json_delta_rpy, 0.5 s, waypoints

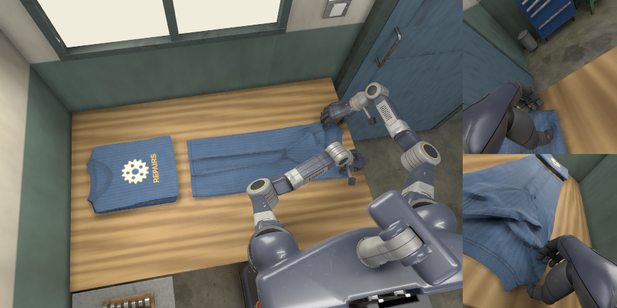R 600 -230 25, 0 0 -100, 9 100 0, 46, tips 15 16 124, 21 77 126, 4 77 125, -12 78 122, -28 80 110. L 383 -236 20, 0 0 -100, -9 100 0, 46, tips 15 -16 125, 21 -77 125, 4 -77 125, -12 -78 122, -28 -80 109. Base. Camera 2 344 1314, 38 -8 -92, -17 -98 2

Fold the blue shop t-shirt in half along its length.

{"right": {"position": {"x": 0.3, "y": -0.3, "z": -3.5}, "grip": 0.48, "thumb": {"thumb_x": 0.1, "thumb_y": -0.2, "thumb_z": 0.0}, "index": {"index_x": 0.0, "index_y": -0.6, "index_z": 0.0}, "middle": {"middle_x": 0.0, "middle_y": 0.1, "middle_z": 0.0}, "ring": {"ring_x": 0.0, "ring_y": 0.1, "ring_z": 0.0}, "little": {"little_x": 0.0, "little_y": 0.2, "little_z": 0.0}}, "left": {"position": {"x": 0.4, "y": -0.2, "z": -7.8}, "grip": 0.47, "thumb": {"thumb_x": 0.2, "thumb_y": 0.0, "thumb_z": 0.1}, "index": {"index_x": 0.5, "index_y": -0.1, "index_z": 0.1}, "middle": {"middle_x": 0.0, "middle_y": 0.4, "middle_z": -0.4}, "ring": {"ring_x": 0.0, "ring_y": 0.2, "ring_z": 0.0}, "little": {"little_x": 0.0, "little_y": -0.8, "little_z": 0.3}}}
